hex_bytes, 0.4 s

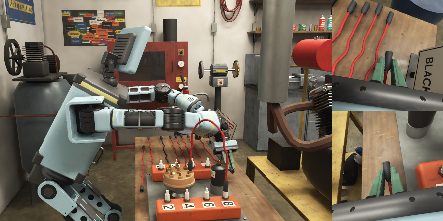R 284 548 1266, 16 75 -64, -98 5 -18, 14. L 189 557 1743, -13 77 62, 98 0 21, 14. Base. Camera 1407, 0 22 98, 100 1 0

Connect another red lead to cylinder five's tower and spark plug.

AE5AF961C7EF591A4CFEF88D72B5F6803538857FF5800800800
